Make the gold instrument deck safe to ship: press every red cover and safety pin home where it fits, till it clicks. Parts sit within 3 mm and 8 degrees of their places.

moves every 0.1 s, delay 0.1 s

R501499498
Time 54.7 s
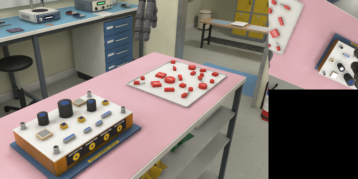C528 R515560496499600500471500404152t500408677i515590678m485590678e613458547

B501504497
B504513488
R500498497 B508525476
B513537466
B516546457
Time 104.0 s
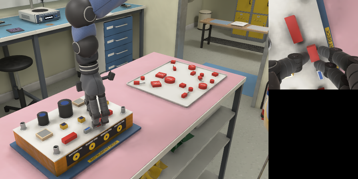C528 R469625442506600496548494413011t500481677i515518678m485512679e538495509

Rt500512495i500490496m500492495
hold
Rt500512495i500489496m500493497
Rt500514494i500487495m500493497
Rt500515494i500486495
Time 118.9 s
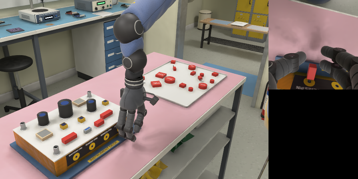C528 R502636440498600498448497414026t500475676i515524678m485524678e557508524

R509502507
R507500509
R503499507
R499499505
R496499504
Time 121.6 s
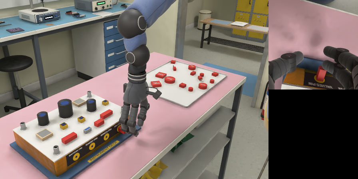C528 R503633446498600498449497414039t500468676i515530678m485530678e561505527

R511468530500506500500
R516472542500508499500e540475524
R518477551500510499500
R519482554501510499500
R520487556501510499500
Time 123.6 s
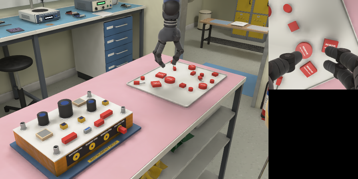C528 R546619565499600499404499472042t500467676i515532678m485532678e644489551

R520509556502511499500
R520510555502511499500
R520514554501510500500
R518516550501509500500
R515518541502508500500e486512501
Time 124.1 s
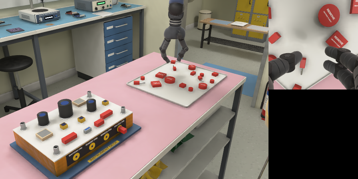C528 R556627595500600499400500490042t500467676i515532678m485532678e644493551

R511519530502506500500
R506516516
R502513504501501500500
R500507499
hold
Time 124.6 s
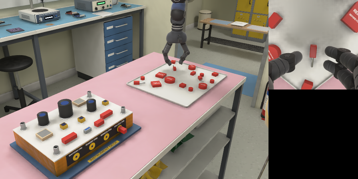C528 R559635605500600499400500496042t500467676i515532678m485532678e640497551

hold
hold
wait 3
R500497498
hold
hold
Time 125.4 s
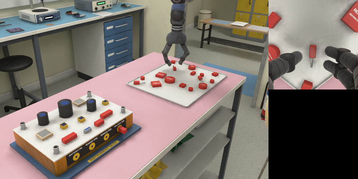C528 R559635604500600500400500496042t500467676i515532678m485532678e640497551

hold
R501505500t500504500i500494500m500495500
R501511500501501500500
R501515499t500504500i500494500m500495500
R500515498t500504500i500494500m500495500
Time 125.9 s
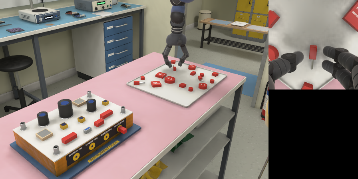C528 R559640605500600500400500497034t500471676i515527678m485527678e639500551

R500511498t500504500i500494500m500495500
R500505498t500504500i500494500m500495500
R500501498t500504500i500494500m500495500
Rt500504500i500495500m500495500
Rt500504500i500494500m500495500
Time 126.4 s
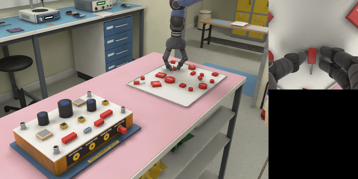C528 R559643605500600500400500497021t500477676i515521679m485520678e638502550

Rt500504500i500494499m500495500
Rt500504500i500493499m500495500
Rt500504500m500495500
R503501498500500499500t500499500m500495500
Ri500497499m500500499
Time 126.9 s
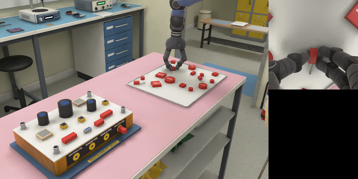C528 R559643605499600500400499497014t500481677i515519679m485515679e638502550

Rt500508497i500492497m500493497
Rt500519492i500489495m500486494
Rt500525489i500483493m500481492
hold
R501498498t500522490
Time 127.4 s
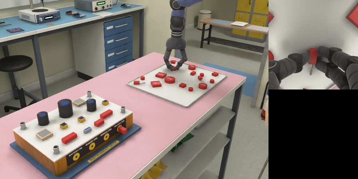C528 R559643605500600500400500497010t500483675i515516678m485514678e638502550

R501492498m500481492
R500483497
R498471494e501485501
R496462488500499500500e505482501
R491455476500497500500e509482501
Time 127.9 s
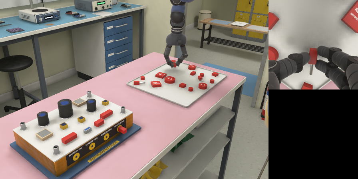C528 R558633603500600501400500497010t500483675i515516678m485514678e642496551

R487455465500495500500
R482459456499493499500
R480464451499493499500e498486500
R478469447499493499500e495486501
R478472446499492499500e493488501
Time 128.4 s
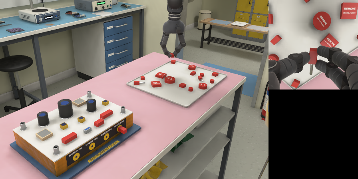C528 R549612580500600501401500485010t500483675i515516678m485514678e646486551

R477475443499492500500e489493500
R477478442499492500500e485494500
R477481442499492499500e482494501
R476483442499492499500e476495500
R476486440499492500500e473495499
